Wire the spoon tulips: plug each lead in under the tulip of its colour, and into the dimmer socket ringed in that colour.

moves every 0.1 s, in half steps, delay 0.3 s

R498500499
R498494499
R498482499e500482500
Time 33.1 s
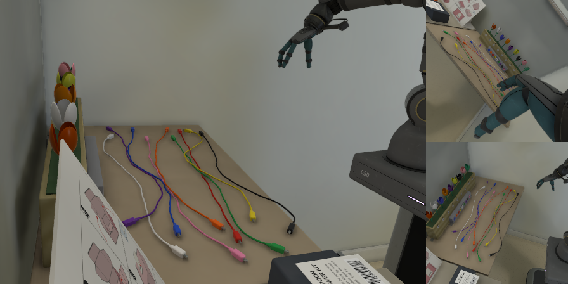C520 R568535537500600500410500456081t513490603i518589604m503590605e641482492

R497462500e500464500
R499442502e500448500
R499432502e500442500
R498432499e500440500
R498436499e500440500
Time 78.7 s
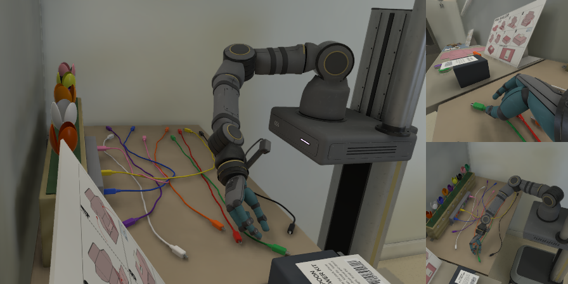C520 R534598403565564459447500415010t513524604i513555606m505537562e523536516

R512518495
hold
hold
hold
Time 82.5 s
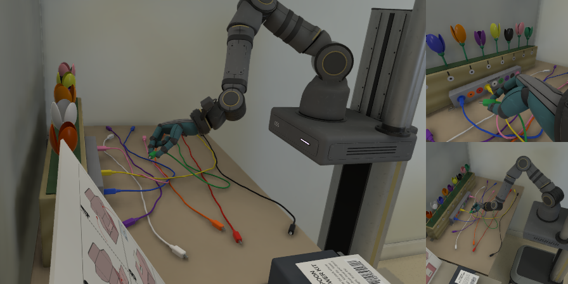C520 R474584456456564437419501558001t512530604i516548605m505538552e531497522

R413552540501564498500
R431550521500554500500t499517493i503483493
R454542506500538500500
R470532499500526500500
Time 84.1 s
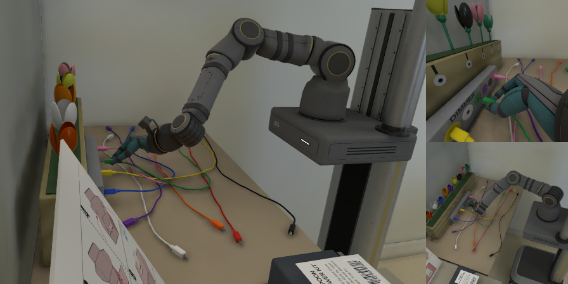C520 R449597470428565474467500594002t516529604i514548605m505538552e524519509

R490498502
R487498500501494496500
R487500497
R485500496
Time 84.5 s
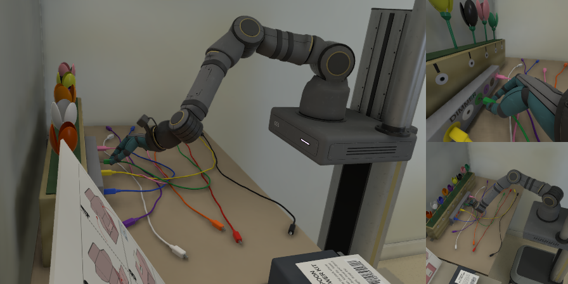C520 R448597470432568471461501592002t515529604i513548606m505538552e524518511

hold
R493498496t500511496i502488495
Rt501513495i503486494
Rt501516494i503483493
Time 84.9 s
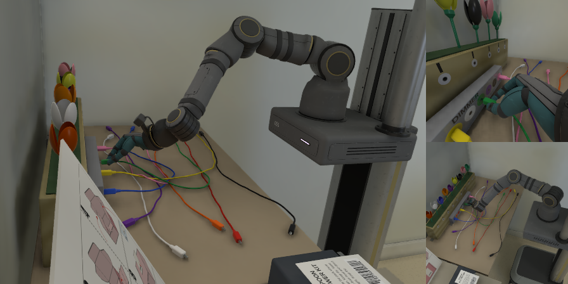C520 R446597469434569470459501591002t514529604i513548606m505538552e524518511

Rt501518493i503482492
Rt502520492i504479490
R496500499t502521491i504478489
R494500498t502520492i503479490
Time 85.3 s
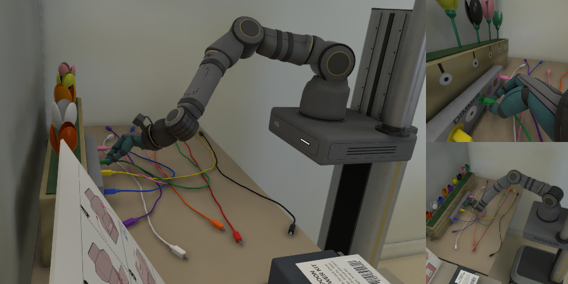C520 R446597469434569470459501591001t514529604i514548605m505538552e524518511

R491502495t502519492i504480491
R489502494t502518493
R486502491i504481492
R486502491
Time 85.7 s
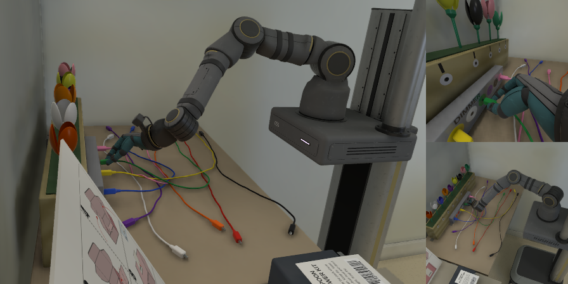C520 R445597469434569470459501591001t514529604i513548605m505538552e524518510

R486500491t502517493
R488500493
hold
hold
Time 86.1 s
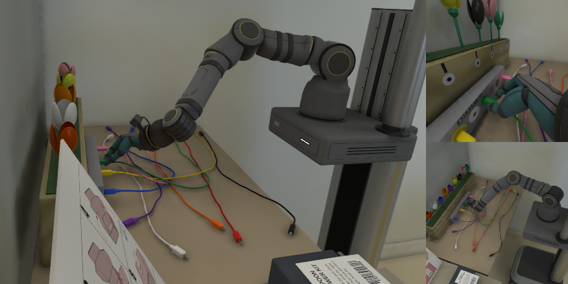C520 R444597468434569470460501591001t513530604i513548605m505538552e524520510

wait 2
R495502496t502509497i502489496
R500502497t500501500i500499500
R501502498t500499500i500501500
R504498501t500498500i500501500
R510486503t500498500i500501500
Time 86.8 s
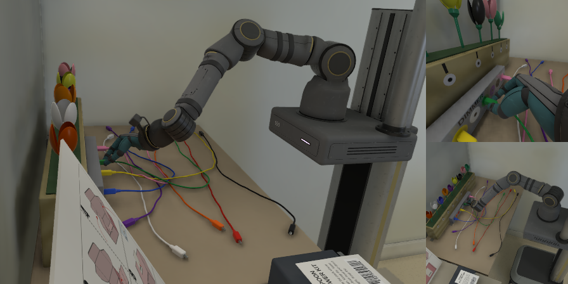C520 R444597468434569470460501592001t513530604i513548605m505538552e524520509

R519468502500496500500t500497500i500502500
R533450488499490502500t500496500i500505499m500500502
R549442465499482502500i500505499m500498504e510444516
R567450425499474504500i500503499m500499507e511456499
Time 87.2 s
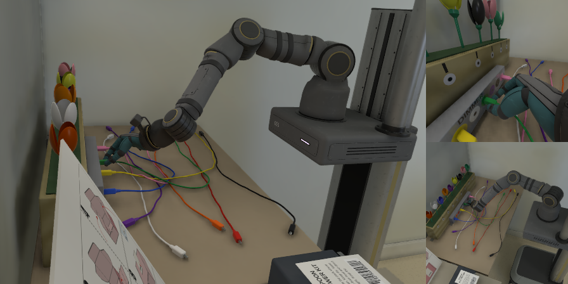C520 R445597468434569470459501591004t513528604i513551606m505538552e524519510

R579466389499468504500t500499501m500499504
R586484361499464504500i500499500m500498504
R590498349497464503500m500499503
R589516348497464503500
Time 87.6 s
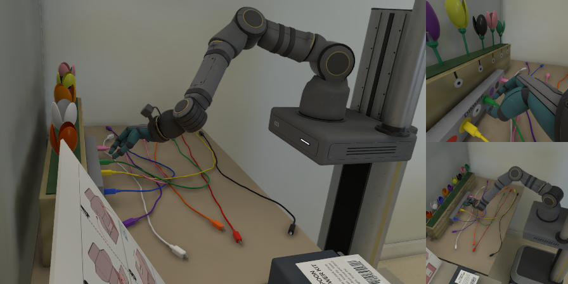C520 R451590464435568465453501588010t513524604i513556605m505537556e525511512

R586534351497464503500
R577546369497466503500m500501501e510550431
R564550390497472503500m500501501
R548542420497478503500m500501501
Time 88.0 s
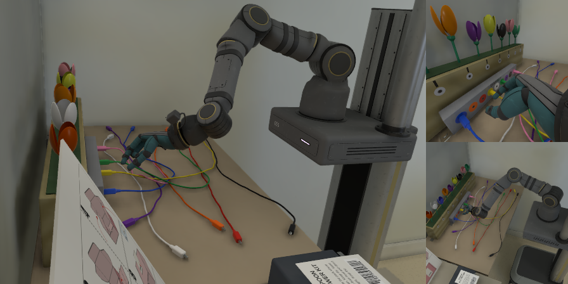C520 R464588443441566453438500578009t512524605i513555605m505535560e527511504

R532532446m500501501
R520520470499490502500
Rm500500501
hold
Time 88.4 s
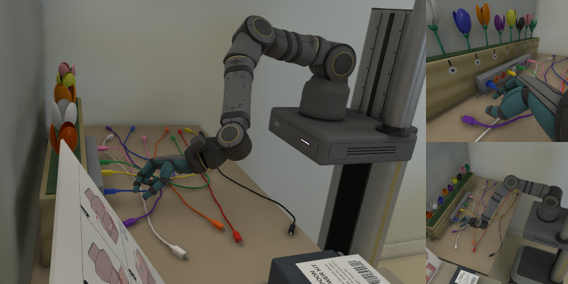C520 R474595424448565444426500568010t512524605i513555605m505536561e529518494

hold
hold
hold
R490502490
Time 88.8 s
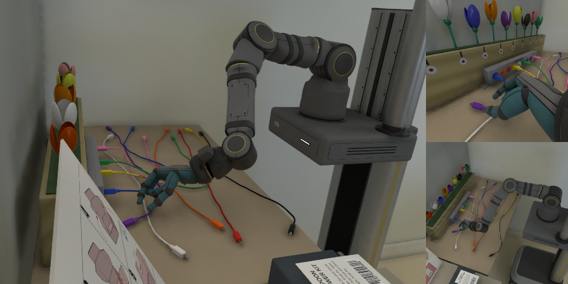C520 R477598420450564442424499565010t512524605i513555605m505537562e529520492

R479506478498502499500
R470518465
R465528461
R471532469
R484528482
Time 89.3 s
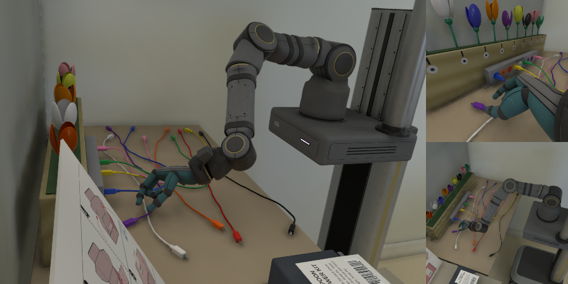C520 R476598419450564442424500565010t512524605i513555605m505536562e530521491

hold
R498508499
hold
hold
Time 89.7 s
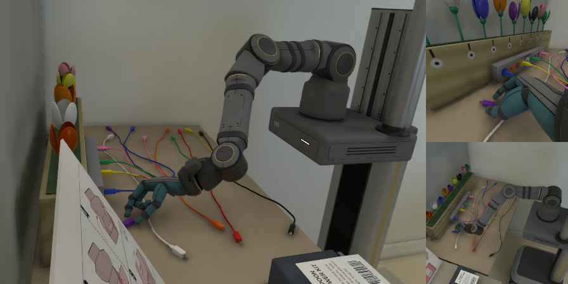C520 R471602413450564442424500565010t512524605i513555605m505536562e532528486

hold
Rt500504499i500498500
Rt500506500i500496500
hold
Rt500504500i500496500
Rt499505500i500496500
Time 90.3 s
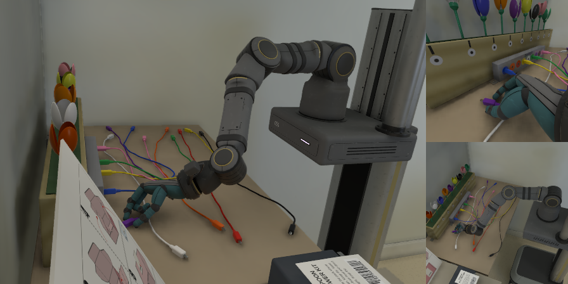C520 R471603413450564442424500565008t513525605i513554605m505536562e532529486

Ri500495500
Rt500504499i501497499
Rt500510496i501491496m500500498
Rt501516493i503486494m500500497
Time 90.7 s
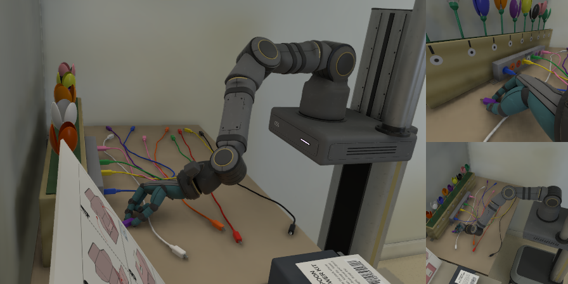C520 R471603413450564442424500565002t513529605i513551606m505536562e532529486

Rt500511496i501490497
R499496502t500508497i501493498m500500497
R498482506m500500497
R497464510500502500500
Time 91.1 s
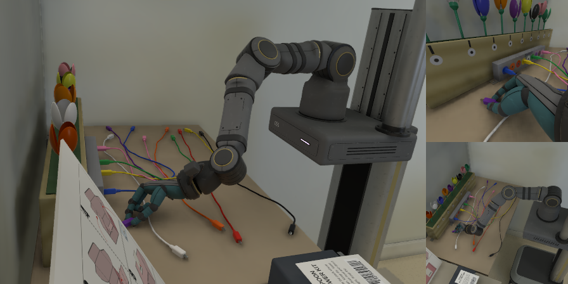C520 R471603413450564442424500565000t513531604i514550605m505537560e532529486

R494436523500508500500t501507498m500500497
R490412541500514500500
R479398573500522500500
R472398604500526500500m500500498e482414573
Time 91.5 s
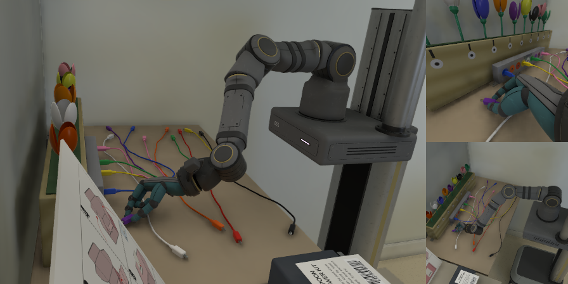C520 R471601414450564442424500565000t513531604i513550605m505537557e532528486

R463412630500528500500t501510497i502491497m500500498e483418587
R459430648500530500500t501512496i502489496m500500498e486428592
R455458659500532500500t501513495i502487495m500501498e490444588
R455484665501532498500t501515494i502485494e492460582
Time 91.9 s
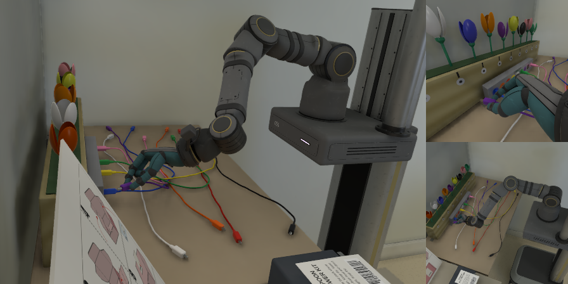C520 R468587424444564447432500573000t513530604i513550605m505537555e530517493

R454514667501532498500t502517493i503484493e492480576
R454536664501532498500t501511496i502489496e491498568
R450554656500532500500t501507498i501493498e487518557
R446564642500532500500
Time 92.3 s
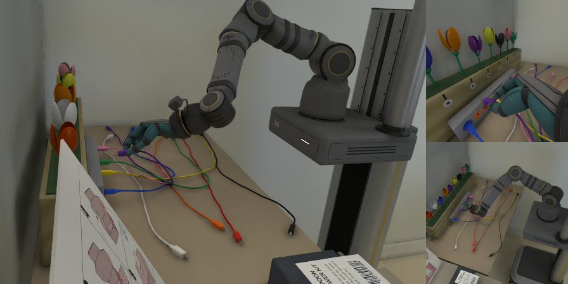C520 R461580448437564457444501583000t513531604i513550605m506538553e528507506

R444570609500528500500
R445570574500524500500
R455558539500518500500
R469540516i501491497
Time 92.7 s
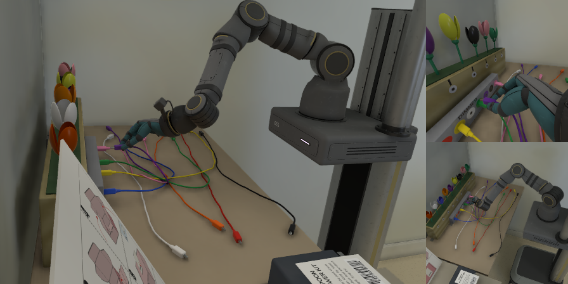C520 R454588471431564467458501591001t514531604i513550605m506538553e526508515

R483522504i501492497
hold
hold
hold
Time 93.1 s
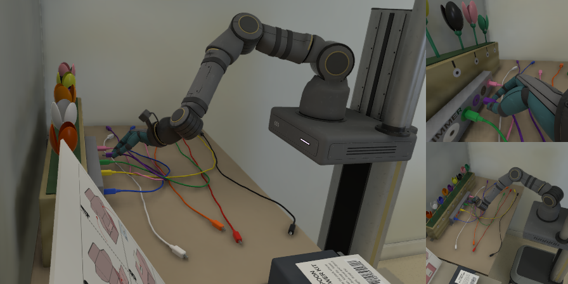C520 R447596478428564474467501594001t514530604i513550605m506538553e524516515

hold
hold
R496500499500498500500
R494500498500496500500t500510497i501491497
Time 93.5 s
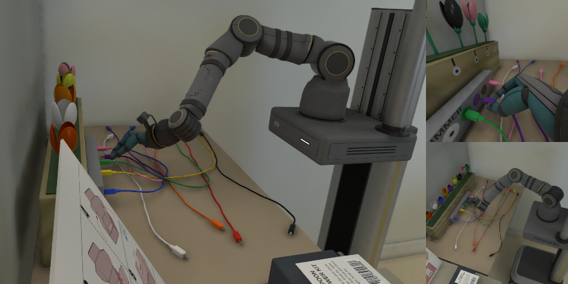C520 R446597478428564474467501594001t514530604i513550605m506538553e524518514

R493500496500494500500
R493500496
R490500497
R487500497i502490497
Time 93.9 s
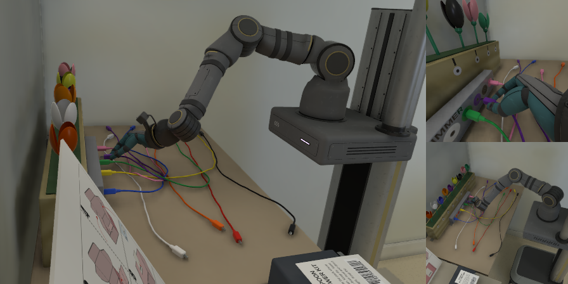C520 R446597477428564474466501594001t514530604i513550605m506538553e524518514

R485500496
R487500494
hold
R493498496t501511496i501489496
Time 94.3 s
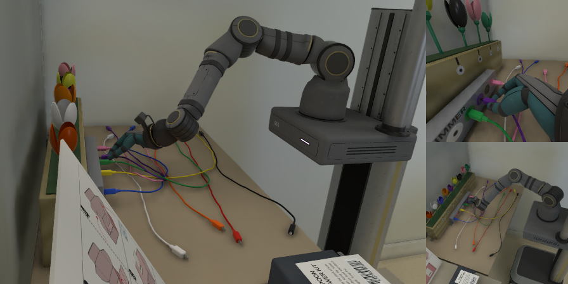C520 R444597477429564473465501594001t514531604i513550605m506538553e524518514

Rt502513495i502487495
Rt503516494i503484494
Rt503518493i503482493
Rt503520491i503480491
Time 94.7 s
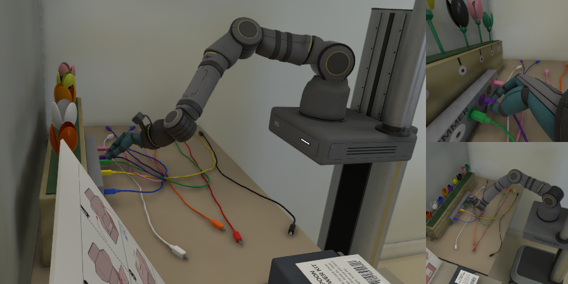C520 R443597476429564473465501594000t513531604i513550605m506538553e524519513

Rt503521491i503479490
R494502498t503520491i504480491
R491502495t503519492i503481491
R488502493500498500500t503518492i503482492
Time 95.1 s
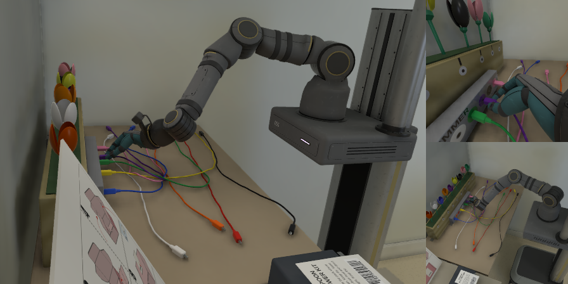C520 R443597476429564473465501594000t513531604i513550605m506538553e524519513

R486500491
R485500490t503517493i503483493
R486500491
hold
